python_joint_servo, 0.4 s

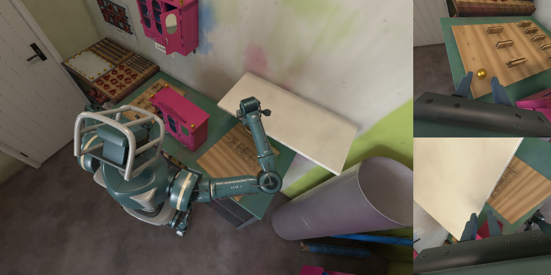R joints 119 66 -88 103 94 -96 -79, 473 -338 466, 42 0 -91, -82 -44 -37, 22. L joints 71 49 -118 107 17 -84 -48, 463 347 59, 54 55 -64, 71 -70 0, 42. Torso joints 495. Base. Camera -138 -344 1234, 48 16 -86, 36 -93 3
right.servo_j([2.083, 1.155, -1.527, 1.804, 1.635, -1.677, -1.375])
right.gripper.move(0.022)
left.servo_j([1.246, 0.862, -2.063, 1.863, 0.299, -1.469, -0.846])
left.gripper.move(0.042)
torso.move(0.495)
base.move(0.000, 0.000, 0.000)

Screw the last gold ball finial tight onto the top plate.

left.servo_j([1.219, 0.849, -2.058, 1.754, 0.295, -1.378, -0.850])
